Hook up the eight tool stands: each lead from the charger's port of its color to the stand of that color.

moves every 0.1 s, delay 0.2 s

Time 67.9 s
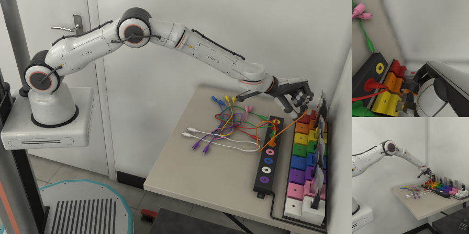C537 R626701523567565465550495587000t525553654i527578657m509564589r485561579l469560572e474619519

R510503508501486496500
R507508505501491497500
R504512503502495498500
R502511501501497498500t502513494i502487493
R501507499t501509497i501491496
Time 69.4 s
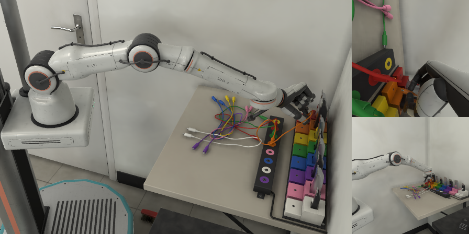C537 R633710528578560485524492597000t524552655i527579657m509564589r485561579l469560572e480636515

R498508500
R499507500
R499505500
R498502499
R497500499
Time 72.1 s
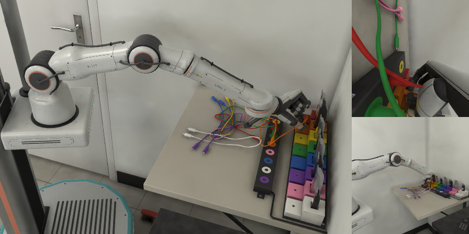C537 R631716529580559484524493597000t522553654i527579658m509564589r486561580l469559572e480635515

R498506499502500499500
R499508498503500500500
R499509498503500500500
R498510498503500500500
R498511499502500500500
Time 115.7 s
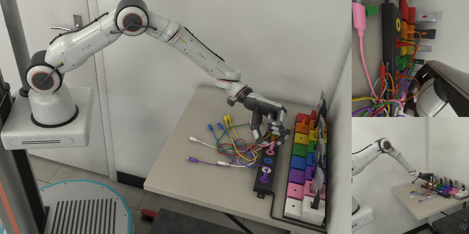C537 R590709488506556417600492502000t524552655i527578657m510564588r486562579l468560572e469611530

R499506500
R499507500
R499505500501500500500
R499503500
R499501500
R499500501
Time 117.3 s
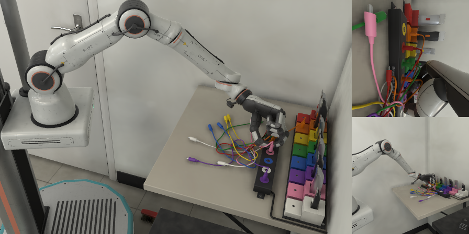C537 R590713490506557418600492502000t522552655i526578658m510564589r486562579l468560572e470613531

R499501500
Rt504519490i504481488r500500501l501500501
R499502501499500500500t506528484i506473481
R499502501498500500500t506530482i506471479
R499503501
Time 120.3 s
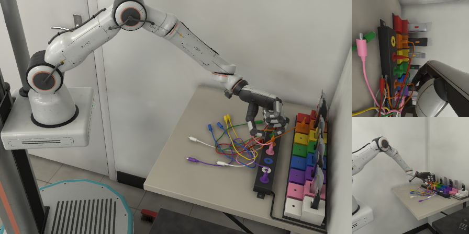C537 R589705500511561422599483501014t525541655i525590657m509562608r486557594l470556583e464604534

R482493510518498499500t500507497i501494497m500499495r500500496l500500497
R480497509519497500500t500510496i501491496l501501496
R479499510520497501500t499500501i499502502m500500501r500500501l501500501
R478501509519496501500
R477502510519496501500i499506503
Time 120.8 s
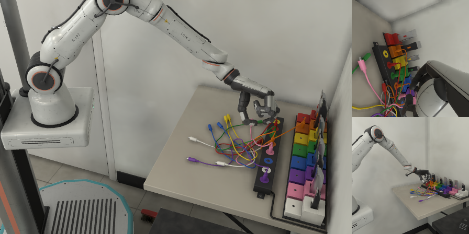C537 R578702508515585449598482499001t525550652i526583654m509561602r486557591l470556582e451591528

R476504510520496501500i500502500l500500501
R475504511521496502500t500499500
R473504511521496502500
R473504511520496502500
R470506511521497502500
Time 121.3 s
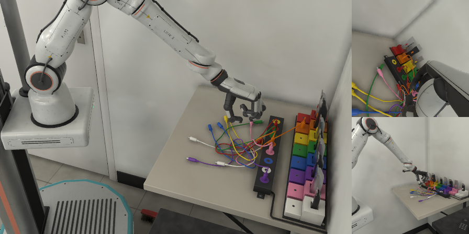C537 R567704515516597480599484500009t524545655i525588656m509562605r486557594l470555585e440583522

R469506511522498503500
R468505512522498503500
R468505512521499504500
R470503511520499504500
R474502510518499504500
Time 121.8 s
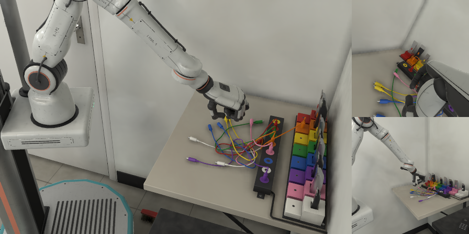C537 R552706524513598518599487499009t524545655i525588656m509562605r486557594l470555585e433579517

R480501507514500503500
R487500505509500502500
R493500502
hold
hold
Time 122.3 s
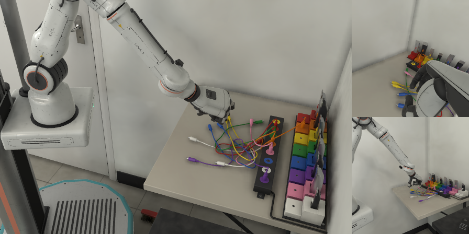C537 R541706529508591541600492497009t524545655i525588656m509562605r486557594l470555585e431579515

hold
R499499500
R499500500
R498507501
R498515502501500500500
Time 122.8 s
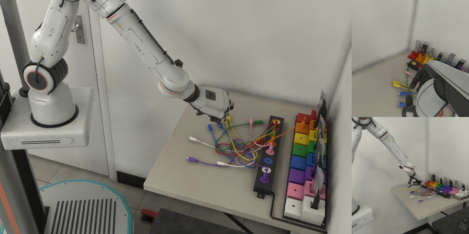C537 R541706529508591541600493497009t524545655i525588656m509562605r486557594l470555585e432579515

R498520502
R498520501
R498520501
R499520501
R499520501
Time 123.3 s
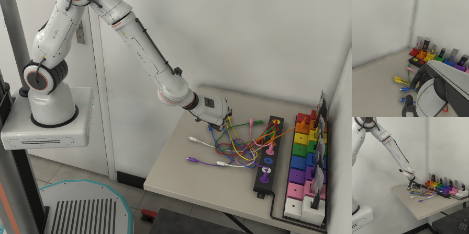C537 R540716530507590542600493497009t524545655i525588656m509562605r486557594l470555585e438582513

R499519500
R499517501
R499512502
R499508502
R499507500
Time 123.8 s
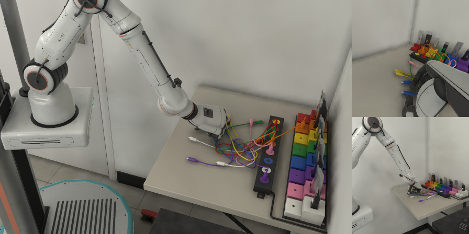C537 R540726531507590542600493497009t524545655i525588656m509562605r486557594l470555585e445587512

hold
hold
hold
R499502501501500500500t498504501i500495500
hold
R499502500500500500500t499504501i500495500
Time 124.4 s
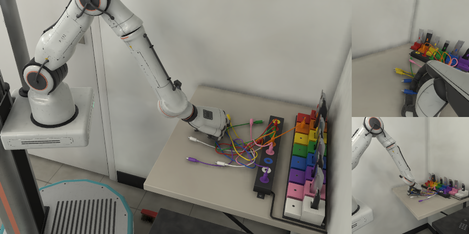C537 R540727531507590543600493497006t525547654i525586657m509562605r486557594l470555585e446588512

R500502500498500500500t499502501i501495500
R500502500499500500500i501495500
Rt499502501i501495500
Rt499498501i500499500
Rt499503499i501495497m500500498r500500498l500500499
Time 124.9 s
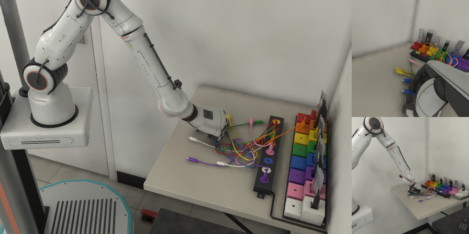C537 R540727531507591542600494497000t526550654i526580657m509562605r486557594l470555585e446588512

Rt500509496i502490494m500499495r500500496l501500496
Rt500513494i502487492r500500496
Ri502489494m500500495r500500496l501501496
Rt500514494i502488494m500500495r500500496l501501496
R499501500501500499500t500514495r500500496
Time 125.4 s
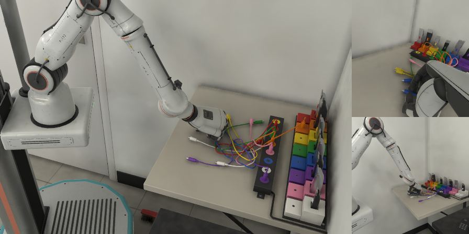C537 R540728531507591542600494497000t526551653i526578655m509561600r486557590l470556580e446588512

Rm500500496r500501496l500501497
Rm500500496r500501496l500501497
hold
Rm500501496r499501496l500501497
hold
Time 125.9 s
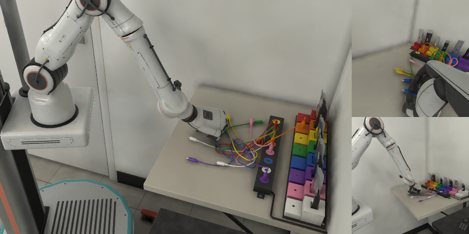C537 R540727531507590543600493497000t526551654i526578656m509561593r486558583l470557575e447588512

hold
R499497500t500513494m500502498r500502498l500501499
R499492500
R499486500501500500500t500512494i502490495l500501499
R499481500t500507496i501494497m500500499r499502499
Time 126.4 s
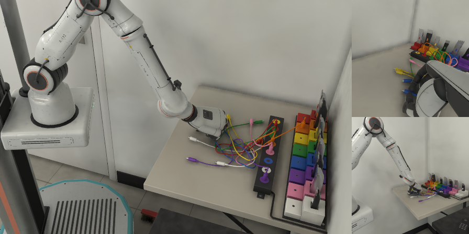C537 R540726531507590543600493497000t526552654i526578656m509564589r486560580l469559573e445587512

R499476500t500505497i501496498
R499473499t500506497i501495498
R502474497498499499500t500508497i501493497
R505477494495499499500t501510496i502492496m500500501
R512479487489499498500t501511495i502490495
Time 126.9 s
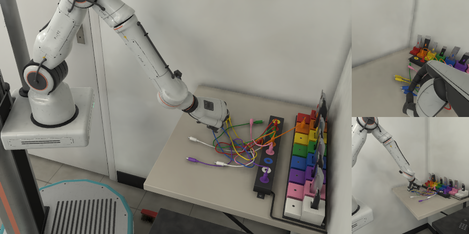C537 R541714530508590542600493497000t525551654i526578656m509564588r485561579l469560572e437582514

R519483480484499497500t501509496i501491496
R524487475480500496500t501511495i501490495
R526489471477500496500t502512494i502489494
R529490467473500497500t502514493i503488493
R531491465471501498500
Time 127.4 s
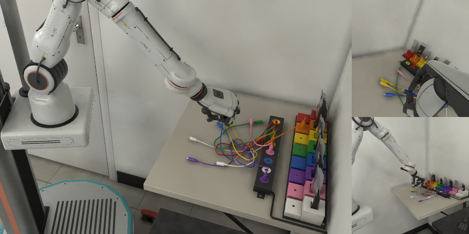C537 R552706518513598514599487502000t525552654i526578657m509564589r485561579l469560572e434580516

R525492470475502498500t502515493i503486493
R520492475480502499500i501486493
R519492476480502501500
R521493474478502502500
R521495474477502502500
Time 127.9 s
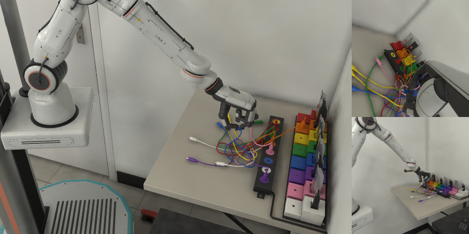C537 R565703499514595471599487505000t525552655i526578657m509564589r485561579l469560572e441583519

R522496473477502501500
R522497475479503501500
R523498478480503501500
R523500481482503500500
R521502483484503500500
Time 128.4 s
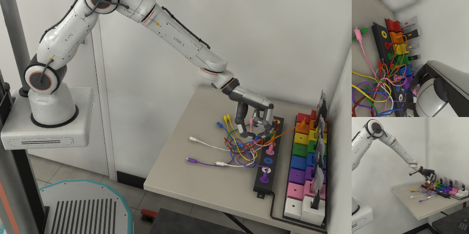C537 R578700484509577436600492504000t525552655i526578657m509564589r485561579l469560572e453592521

R517507487487503500500
R512513491490502499500t502516492
R507518495
R502519498497500499500
R499516499t500512495i502488494m500500499
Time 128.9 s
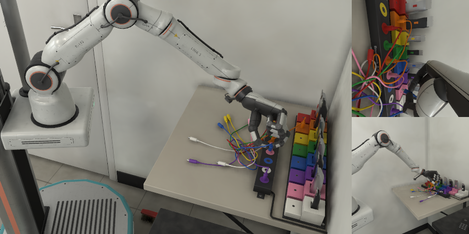C537 R586705477505563422600493501000t525552655i526578657m509564589r485561579l469560572e464604523

R499512500t500507497i502492496
R499505500500499500500
hold
Ri501492496
hold
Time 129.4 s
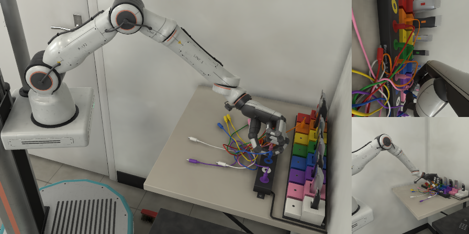C537 R586710477506561421600492501000t525552655i527578657m510564588r485561579l469560572e466606523

hold
hold
R499503499
R499506498499500500500
R499507498
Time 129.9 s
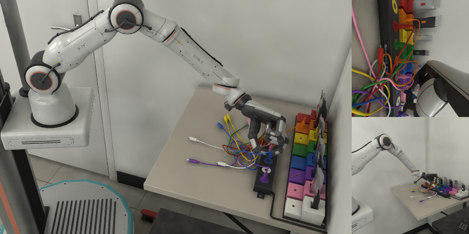C537 R586710477506561421600492502000t525551655i526578657m510564588r485561579l469560572e466607523

R499505500
R499502501
R499501501
hold
R499501501
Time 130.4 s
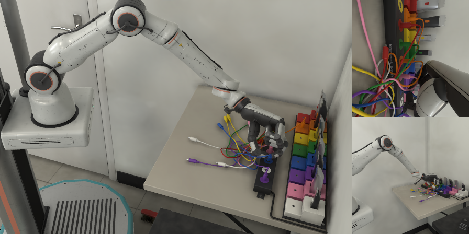C537 R586713477506561421600493502000t525551655i526578657m510564588r485561579l469560572e467608523

R499501504
R500502506t501509496i502491496m500500501
R500503507t501510495i502490494
R499503506t501512494i502488493
Rt502513493i502486492
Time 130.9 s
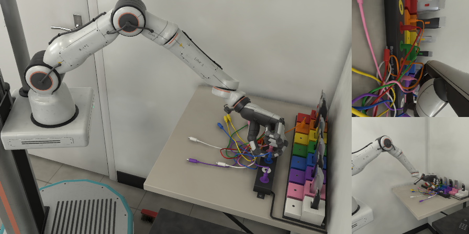C537 R586714478506561421600492502000t524552655i526578658m510564589r485561579l469560572e468609524

Rt503515493i503485491
R499501500t503516492i503484490
hold
hold
hold
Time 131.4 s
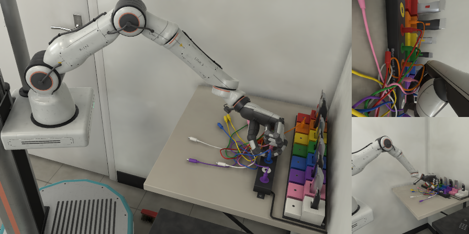C537 R586714479506561421600492502000t523552655i526578658m510564589r485561579l469560572e468609525

R499501500
hold
hold
hold
hold
hold
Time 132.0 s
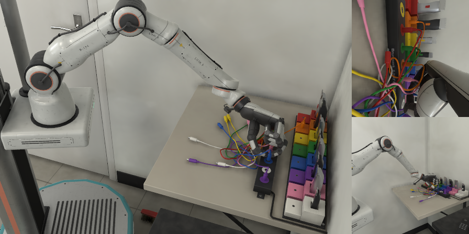C537 R586714479506561421600492502000t523552655i526578658m510564589r485561579l469560572e468609525

hold
R499502501499500500500t504524487i505477485r500500501l501500501
R499503501498500501500t506530483i507472480
R499504501t506530482i507471479
R499505500499500499500t506530482r500500499
R498506500500500497500i507470478l500500499
R498508501500500497500
R498509500500500497500
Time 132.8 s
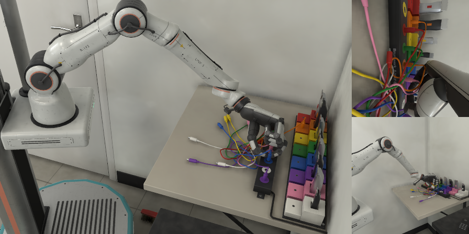C537 R586715479507559420600491502000t522552655i526578658m510564589r486561580l469560573e468610525

R498510500500500498500
R498510499500500499500
R498508500500500499500
R498508499501500500500
hold
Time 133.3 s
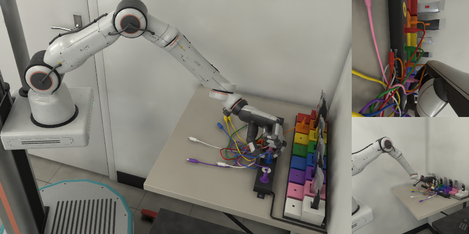C537 R586716479509560420599487501000t521552655i526578658m510564589r486561579l468560572e469610525

hold
R498504499499501500500i507470479
R499501499500501500500t506522488i505479485m500500503r500499502l501499502
R499500499t504505496i501496494m499499506r500498505l501497507
R499499500500499500500t503494500i499509498m499496511r500497511l502495509
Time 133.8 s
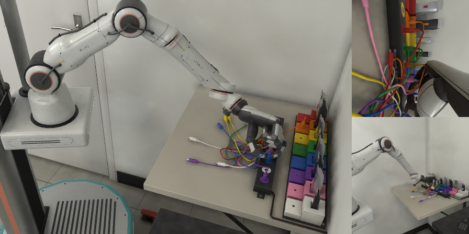C537 R586716479509560421599486500000t521552655i526578658m510564589r486561579l468560572e468610525

R499497503t503492501i499511499m499498513r500498507l501498509
R499492507t503491501i499511500m500500511
R499485512t501495500i499507500m500502508r500500503l501500503
R500479516500499500500t500499500i500501500m500502505l501500502
R502476515503497500500t499501500i500498500r500500503
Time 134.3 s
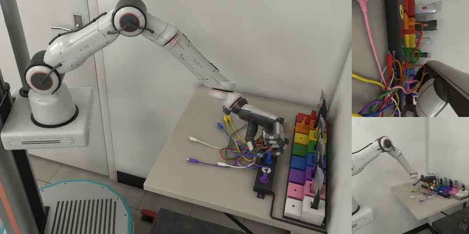C537 R586714481509561421599486501010t525544655i525590656m509561605r486558589l469556583e467608526

R503476510506495500500m500500499r500500503
R505479504510492500500i500498500m500499497
R506484500512489501500t500503499m500499497r500500501
R504488496512487501500t500506497i500496498m500499495r500500497l500500497
R502491495512486501500t500500499i499500500m500500499r500499500l500499500
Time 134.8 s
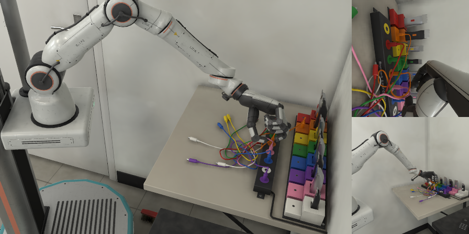C537 R589703488517569429599486510010t524544655i525589656m509562606r486557594l470556585e460599524

R499494495513485503500t500498501i500501501m500500501r500500501l500500501
R498495495512486504500
R497496495510489503500
R497497496509491502500
R493499495511488505500
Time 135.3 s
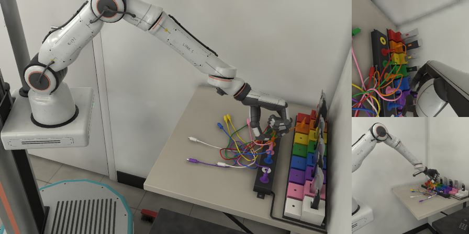C537 R590700487528582450594487532009t524545655i525589657m509561605r486557594l470555585e454594515

R489498493514484507500
R485499492514485509500
R485499494513487508500
R484501495512489509500
R484500494511490509500
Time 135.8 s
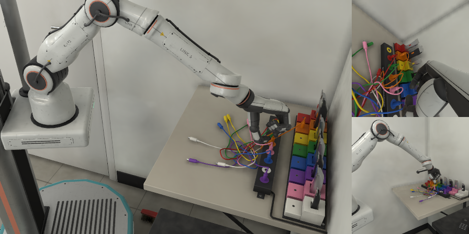C537 R585701486527593475585489551009t524545655i525589657m509561605r486557594l470556585e454595505

R482501494511491510500
R481501494512491511500
R480502494511492511500
R479502494511492512500
R479503495510493512500
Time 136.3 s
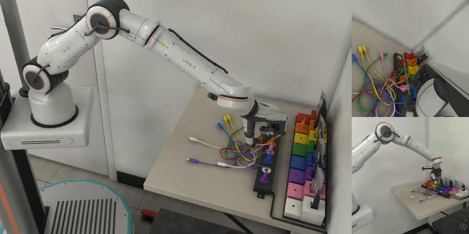C537 R575701484512599499576492564009t524545655i525589657m509561605r486557594l470556585e457602496

R478504494510493512500
R477505494510493513500
R476505494509493513500
R477505495508493512500
R477505495507493512500
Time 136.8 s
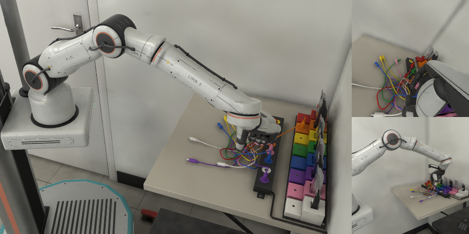C537 R563703482490598516569495573009t524545655i525589657m509561605r486557594l470556585e462613488

R478505494506493512500
R480505496505494510500
R485504497504495508500
R490502499502497505500
R494501500501498503500
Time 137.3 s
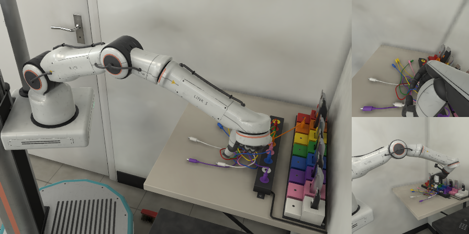C537 R550706479469592524560499580009t524545655i525589657m509561605r486557594l470556585e466625483

hold
hold
hold
hold
hold
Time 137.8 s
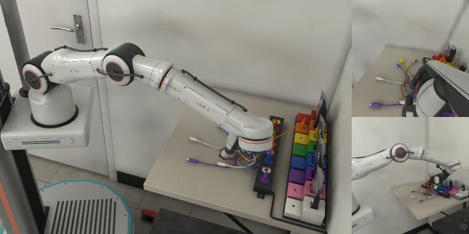C537 R548706479465591524558500582009t524545655i525589657m509561605r486557594l470556585e467627483

hold
R499499502
hold
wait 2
R499506501500498500500
R498514502500496500500
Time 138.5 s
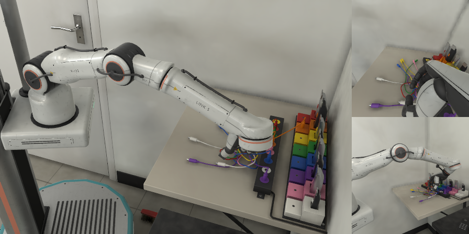C537 R549706479465591524558501582009t524545655i525589657m509561605r486557594l470556585e467627483

R497520502500495500500
R497520502500494500500
R498520502500494500500
R498519502500495499500
R498520501499496499500
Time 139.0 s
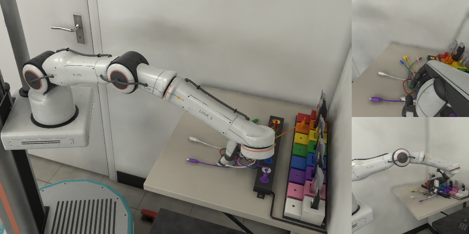C537 R548716480463590521550500587009t524545655i525589657m509561605r486557594l470556585e470636483

R499520501
R499515502500499500500
R497511502
R498508501
R498507500
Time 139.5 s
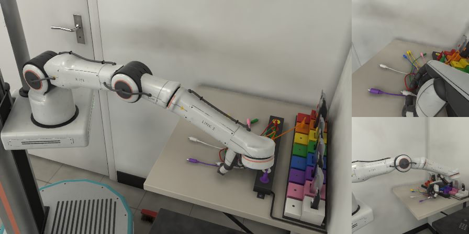C537 R547726480462591519546500589009t524545655i525589657m509561605r486557594l470556585e472642483

R499504500
R499501500l501500499
hold
hold
Ri499500500
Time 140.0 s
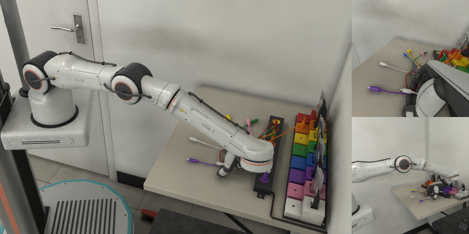C537 R547728480462591519546500589009t525545655i525589657m509561605r486557594l470556585e472643482

Rt499501500i499498500
R499501501t499505500i500495500
R499501501500500501500
R498502501t500504500i501495500
R498501500499500499500t500502500i501495500
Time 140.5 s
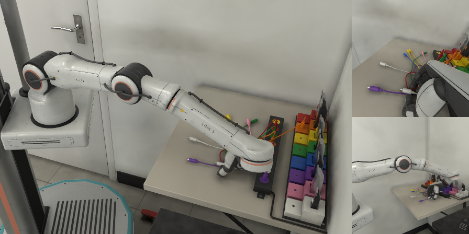C537 R547728480462591519546501589003t524549654i525585657m509561605r486557594l470556584e472644483

hold
R498501501500500500500t500502500i500495500
R498501501501500501500t500499500i500498499
Rt501506498i501493497m500500497r500500497l500500498
Rt501512495i502488494m500499495r500500496l500500496
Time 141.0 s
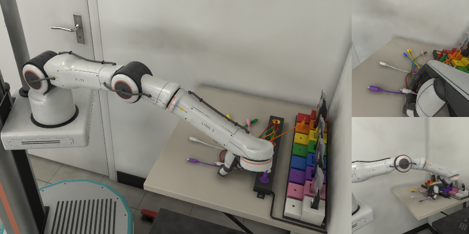C537 R547728480463591519546501589000t525550654i526581657m509561605r486557594l470555584e472643483

Rt502514494i503486493r500500496l501500496
Rt501514494m500500495r500500496l501501496
Ri502487493m500500495r500500496l501501496
Rr500500496
R499500501501500501500m500500496r500501496l500501497
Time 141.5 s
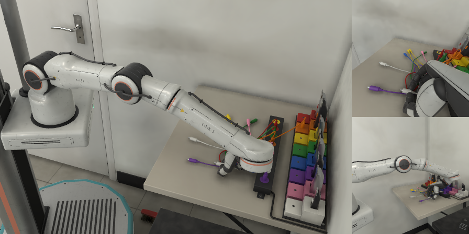C537 R547728480462591519546501589000t525552653i526580656m509561597r486557587l470557578e472643483

Rm500500496r499501496l500501497
R499501500500500500500
Ri503486493m500501496r499501496l500501497
hold
hold
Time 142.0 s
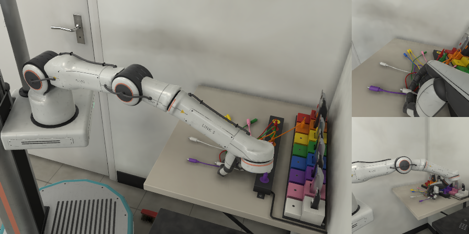C537 R547728480462591519546500589000t525552653i526580656m509561592r486558582l469558574e472644482

R498500501m500502498r500502499l500501499
hold
hold
Rr500502499
hold
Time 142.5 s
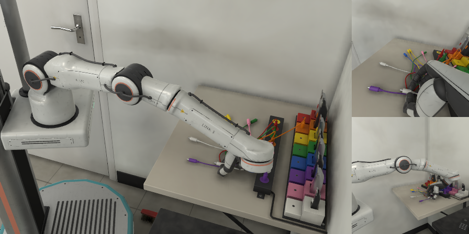C537 R547728480462590519546501589000t525552653i527580656m509564589r486560580l469559572e472644482

R498497499
R498495496
R497495493t501512495i501488494
R495497491t501507497i500492496
R494499492t501506498i500493497
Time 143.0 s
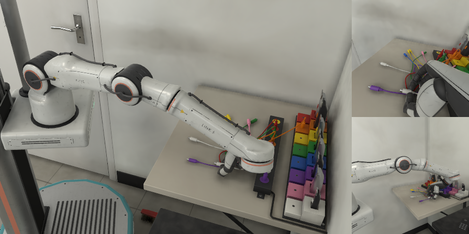C537 R546727478462590519546500589000t524552654i526580656m509564589r486561579l469559572e472644482

R495499493
R496499496
R498500498
R499502500
R499503500
